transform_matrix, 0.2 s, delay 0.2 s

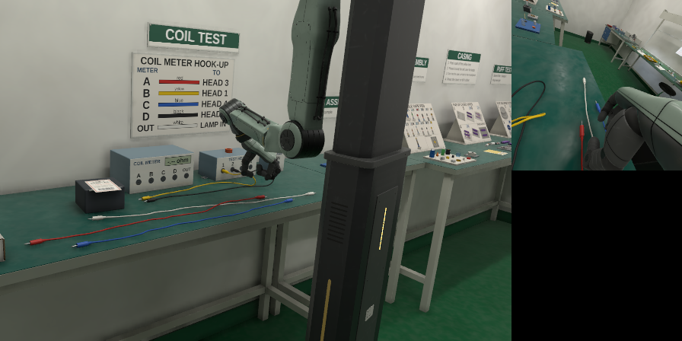R 354 -207 76, 17 -8 -98, -79 -61 -9, 21, tips 22 28 129, 22 85 131, 8 52 89, -13 48 79. Base. Camera -566 1073 510, 57 -78 -25, -79 -60 8
matrix: 0.594 -0.787 0.167 0.354 -0.788 -0.611 -0.076 -0.207 0.162 -0.087 -0.983 0.076; gripper: 0.021; thumb: 0.022 0.028 0.129; index: 0.022 0.085 0.131; middle: 0.008 0.052 0.089; ring: -0.013 0.048 0.079
base: 0.000 0.000 0.000

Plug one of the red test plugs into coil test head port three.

matrix: 0.457 -0.885 0.087 0.339 -0.876 -0.464 -0.130 -0.201 0.155 -0.017 -0.988 0.045; thumb: 0.022 0.028 0.130
